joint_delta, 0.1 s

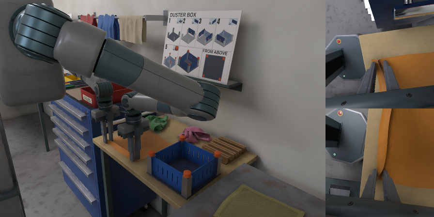R joints 64 22 -108 119 55 -80 7, 378 -51 864, 0 -1 -100, 99 13 0, 17. L joints 51 42 -97 130 -134 85 10, 345 164 864, 0 -1 -100, 99 12 0, 20. Torso joints 877. Base. Camera -32 -847 1428, 54 77 -36, 82 -57 1

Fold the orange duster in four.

R501500501494498503495494 L502500501493499497495490 B500500500
